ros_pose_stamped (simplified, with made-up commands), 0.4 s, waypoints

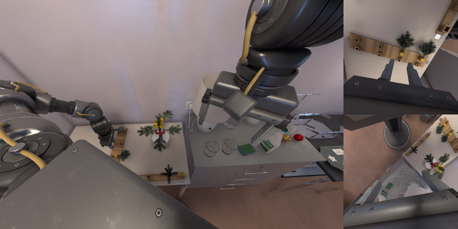R 317 -2 650, 0 0 -100, 0 100 0, 110. L 251 542 192, -4 5 -100, -82 -58 0, 35. Base. Camera 119 38 869, 59 32 -74, 48 -88 0
right_pose: {position: {x: 0.3166, y: -0.0016, z: 0.6495}, orientation: {x: 0.001, y: 1.000, z: 0.000, w: 0.000}}
right_gripper: {position: 0.1100}
left_pose: {position: {x: 0.2513, y: 0.5421, z: 0.1916}, orientation: {x: -0.888, y: 0.459, z: 0.032, w: 0.014}}
left_gripper: {position: 0.0350}
base: {forward: 0.0000, left: 0.0000, turn_left: 0.000}

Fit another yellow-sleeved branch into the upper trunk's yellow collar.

right_pose: {position: {x: 0.3170, y: -0.0015, z: 0.6492}, orientation: {x: 0.001, y: 1.000, z: 0.000, w: 0.000}}
left_pose: {position: {x: 0.2291, y: 0.5594, z: 0.0795}, orientation: {x: -0.872, y: 0.489, z: 0.030, w: 0.019}}
